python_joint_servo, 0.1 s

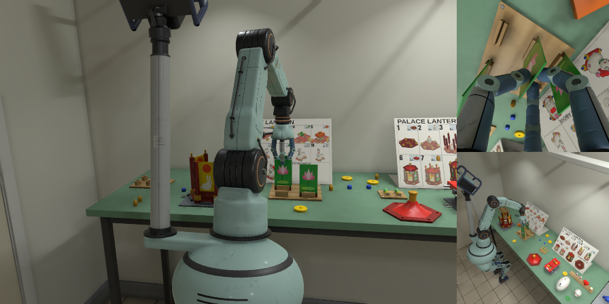R joints 8 13 101 2 55 -11, 446 -67 931, -1 0 -100, 100 3 -1, 10, tips 0 -12 147, 12 7 147, -11 6 147. Torso joints 178. Base. Camera -925 -195 1274, 95 24 -21, 24 -97 -4
arm.servo_j([0.148, 0.228, 1.770, 0.032, 0.962, -0.191])
arm.gripper.move(0.010)
arm.move_thumb(0.000, -0.012, 0.147)
arm.move_index(0.012, 0.007, 0.147)
arm.move_middle(-0.011, 0.006, 0.147)
torso.move(0.178)
base.move(0.000, 0.000, 0.000)

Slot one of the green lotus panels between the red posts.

arm.servo_j([0.148, 0.227, 1.770, 0.033, 0.962, -0.192])
arm.gripper.move(0.000)
arm.move_thumb(0.000, -0.007, 0.147)
arm.move_index(0.007, 0.004, 0.147)
arm.move_middle(-0.006, 0.003, 0.147)
